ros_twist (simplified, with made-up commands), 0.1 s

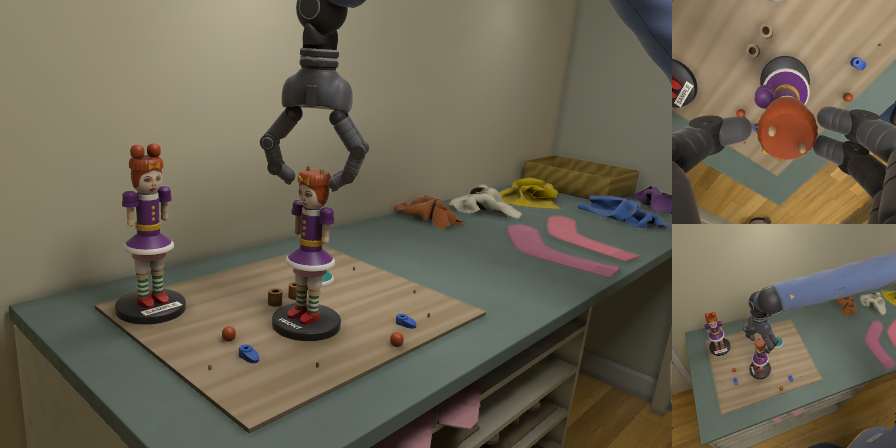R 743 56 267, 0 1 -100, -96 -29 0, 56, tips 0 -40 165, 15 39 166, -15 39 166. Camera 290 885 488, 42 -86 -30, -89 -46 6

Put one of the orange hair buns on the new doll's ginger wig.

twist: {linear: {x: 0.005, y: 0.005, z: 0.064}, angular: {x: 0.00, y: 0.00, z: 0.00}}
gripper: {position: 0.056}
thumb: {thumb_x: 0.000, thumb_y: 0.000, thumb_z: 0.000}
index: {index_x: 0.000, index_y: 0.000, index_z: 0.000}
middle: {middle_x: 0.000, middle_y: 0.000, middle_z: 0.000}
